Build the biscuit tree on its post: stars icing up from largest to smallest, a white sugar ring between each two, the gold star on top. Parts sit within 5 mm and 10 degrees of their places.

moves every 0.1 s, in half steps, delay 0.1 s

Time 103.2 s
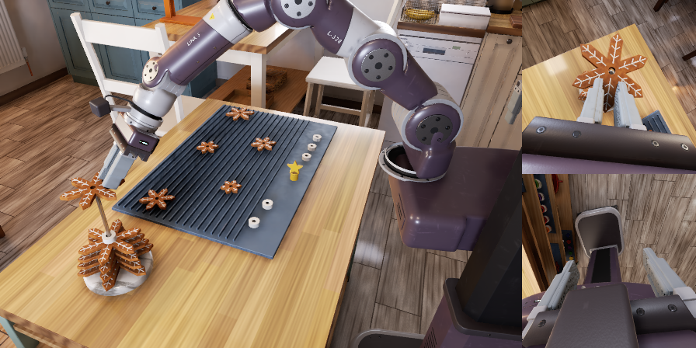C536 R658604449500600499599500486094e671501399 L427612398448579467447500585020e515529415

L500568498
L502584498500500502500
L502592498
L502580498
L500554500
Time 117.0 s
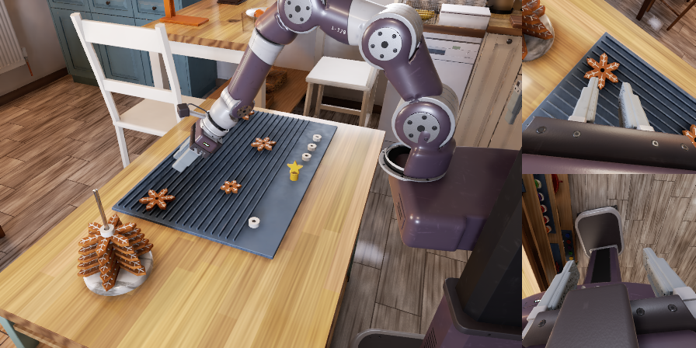C536 R658604449500600499599500486094e671500399 L450638459432573500495496600031e523538441

L540510612502528504500
L540510614502530504500
L540510614502530506497
L540512612502530504500
L540510612502528504500
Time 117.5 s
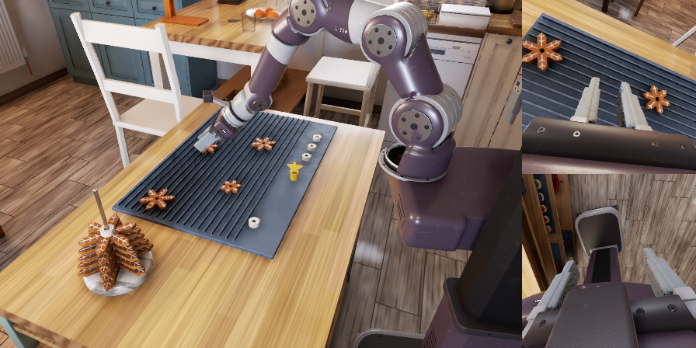C536 R658604449500600499599500486094e671500399 L460642488431570517521496598028e529543453

L540510612502528506500
L540510612504530506500
L540508612504530504500
L542508612502530504500
L542510612502530506500
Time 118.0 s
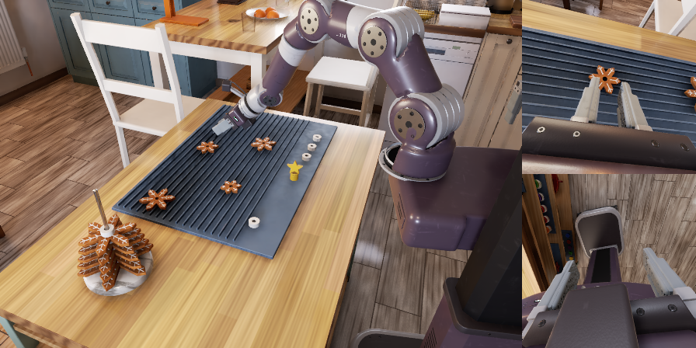C536 R658604449500600499599500486094e671500399 L470645517435567535544496589028e535550464

L542510612502530506500
L542508612502530506500
L542508612502530504500
L542508610502530504500
L542508610504528506500
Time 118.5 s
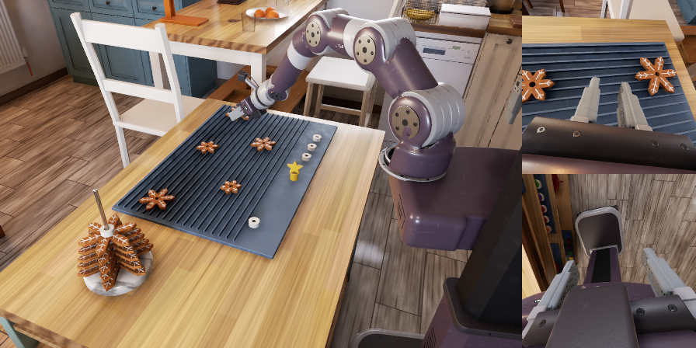C536 R658604449500600499599500486094e671500399 L481648546443564551566499575028e540561475

L540514608504528506500
L534520602502526504500
L516530575502518502500
L500536544
L493524520
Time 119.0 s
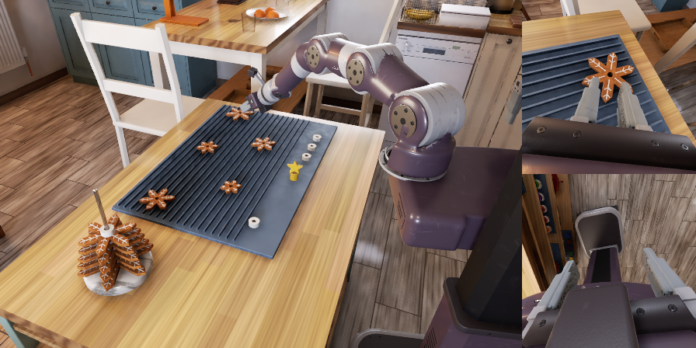C536 R658604450500600499599500486094e671500399 L487656567451562561578500563028e541578482

hold
L500496502
hold
hold
L500496498
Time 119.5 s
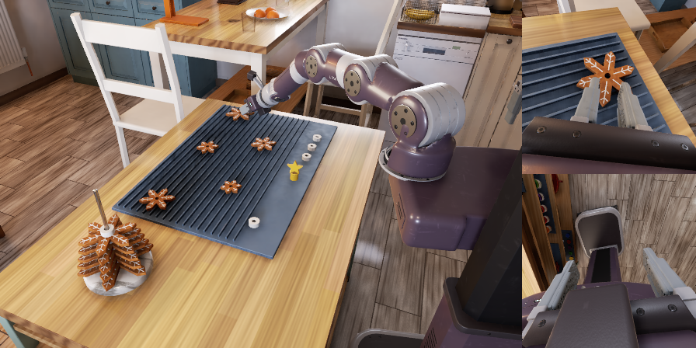C536 R658604449500600499599500486094e671500399 L486657568451562561578500563028e541581482

hold
L498502500
L492516504500502502500
L490524505
L494524504500502500500
L498514500
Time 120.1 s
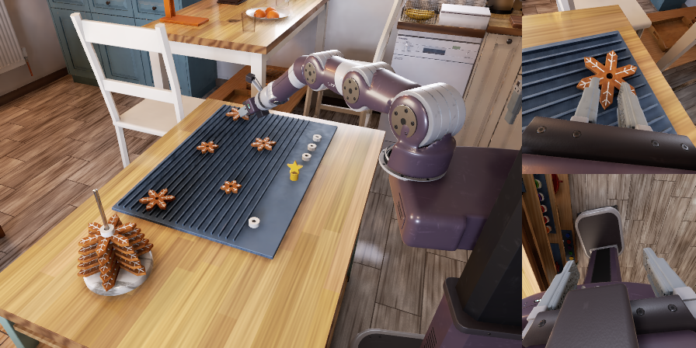C536 R658604449500600499599500486094e671500399 L485661569451562562579500562028e541588482

hold
L502498498
hold
L502498498500500500488
hold
